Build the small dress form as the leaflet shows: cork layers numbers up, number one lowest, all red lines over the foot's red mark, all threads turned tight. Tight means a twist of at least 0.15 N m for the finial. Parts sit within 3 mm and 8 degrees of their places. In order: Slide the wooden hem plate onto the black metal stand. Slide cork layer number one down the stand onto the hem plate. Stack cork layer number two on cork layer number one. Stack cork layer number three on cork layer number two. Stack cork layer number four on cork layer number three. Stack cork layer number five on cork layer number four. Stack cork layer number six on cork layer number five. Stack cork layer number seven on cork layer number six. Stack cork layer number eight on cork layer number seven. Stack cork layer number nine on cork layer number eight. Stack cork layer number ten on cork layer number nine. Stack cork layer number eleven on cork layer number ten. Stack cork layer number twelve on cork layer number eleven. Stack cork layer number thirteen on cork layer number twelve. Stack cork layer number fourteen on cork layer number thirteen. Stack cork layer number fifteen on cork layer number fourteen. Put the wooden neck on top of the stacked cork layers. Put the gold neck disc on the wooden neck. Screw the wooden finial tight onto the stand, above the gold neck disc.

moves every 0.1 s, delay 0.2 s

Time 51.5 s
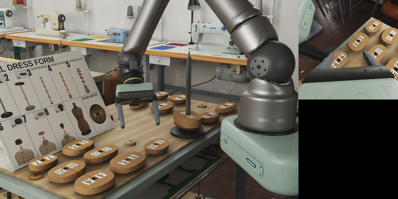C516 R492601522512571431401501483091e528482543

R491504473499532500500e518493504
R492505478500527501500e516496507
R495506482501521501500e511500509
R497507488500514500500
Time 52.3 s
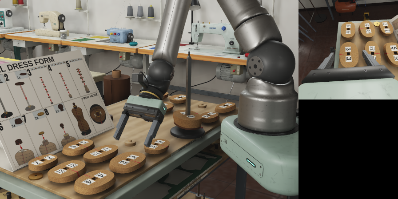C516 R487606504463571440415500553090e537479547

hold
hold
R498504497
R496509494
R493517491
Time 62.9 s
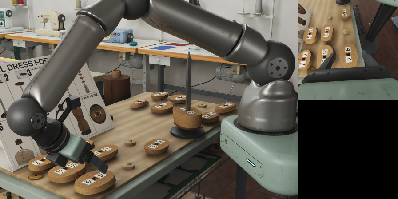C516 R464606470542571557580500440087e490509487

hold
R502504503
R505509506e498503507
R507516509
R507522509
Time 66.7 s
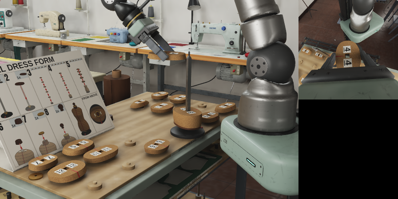C516 R516551539567571479471500404079e548462521

R523488535500527499500
R518498532500528499500
R514508526500528500500e507507523
R508514519500525500500e507507520
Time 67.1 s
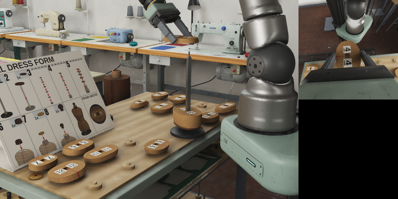C516 R526542555554571455436500423079e554462526

R505516513500520500500
R502513508500514500500
R501509504500508500500
R501505501501503500500
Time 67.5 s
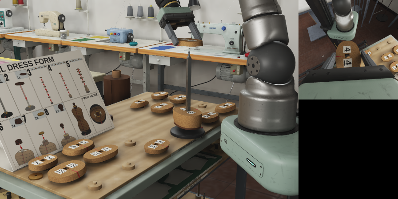C516 R530547564534570438412500452079e556465534

R500502500
R500500500500500500500
hold
hold
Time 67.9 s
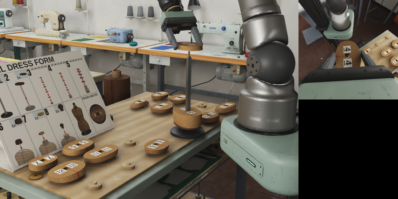C516 R531550565529571436409500458079e556465536

hold
R501503498500500499500
R502507497
R501511497
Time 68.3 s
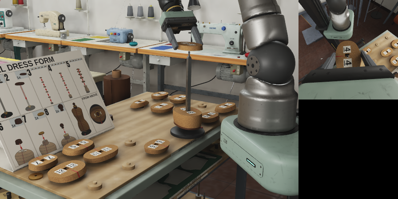C516 R531550565529571436409500459079e556465536

R500514499
R500515500
R500515500
R501518500
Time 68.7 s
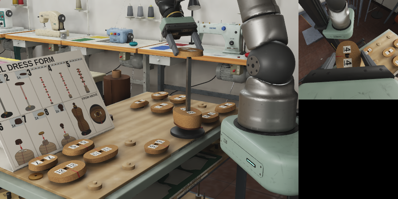C516 R531555564530570435409501459079e555466537

R500523500
R500530500
R500537500
R500541500
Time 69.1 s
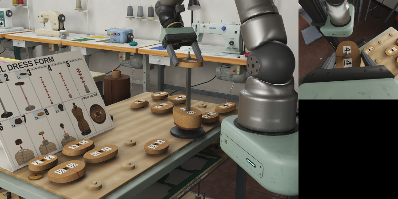C516 R531564564530570435409501459079e554469541

R500542500501500500500e493516521
R500542500
R500540500
R500535500
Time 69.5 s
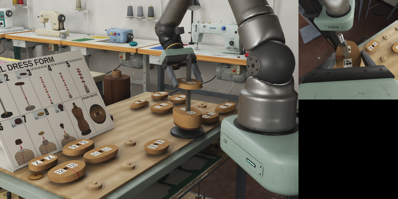C516 R531582564530570436409501459079e550475549

R500530500
R500523500
R500516500
R500510500
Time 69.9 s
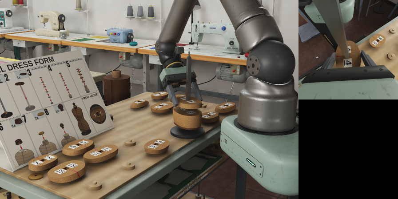C516 R531597564530570436409501459079e546483557

R500505500
R500502500
R500501500500500500512
hold
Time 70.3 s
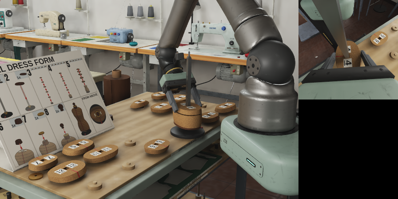C516 R531601564530571436409501459079e544486559

hold
hold
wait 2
R498495504
R496490509
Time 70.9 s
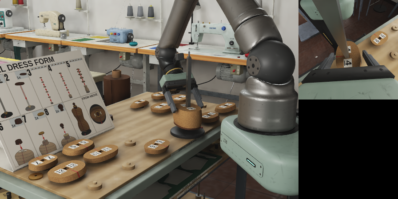C516 R531601564530571436409501459091e544486559

R494486513
R491484515500501500500
R483486513500503500500
R472489508500506500500
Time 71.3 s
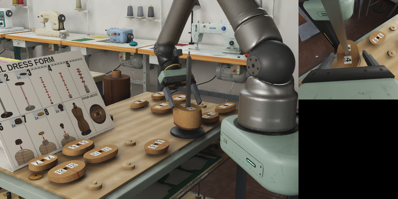C516 R530597568530571436409501459091e544485559

R459494498500511500500e493506502
R449497489500515500496
R446500481500518500500
R445502475500519500493
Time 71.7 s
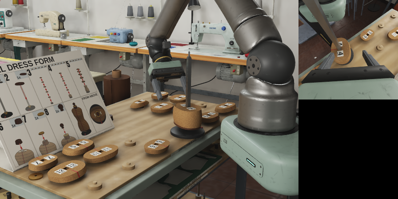C516 R517593571524571434405501468091e542487559

R447505472500520501500
R448507470500520501500
R449509469500520501500
R450510469500521501500e491500494
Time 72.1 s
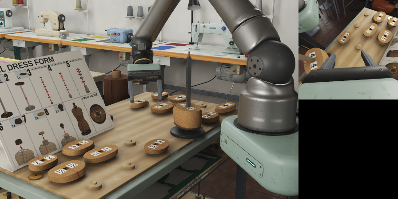C516 R494593560504571430400501495082e536488556

R451511469500521501500e491501494
R452511469500520500497e488501492
R453511470500520500500
R455512472500519501500
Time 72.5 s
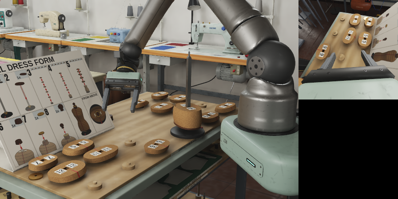C516 R472597546483571431403501525082e531488553

R463512477501516501500
R471511481501512500500
R482510489501508500500
R491509494500505500500
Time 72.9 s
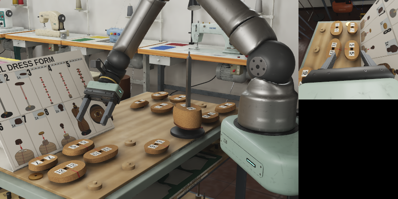C516 R453602534465571438413501550079e525490550

R497505498
hold
hold
hold
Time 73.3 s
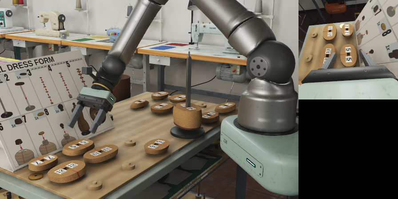C516 R448606531460571442418501557079e522491549

hold
R498504497
R496510494
R494518491
R494523490
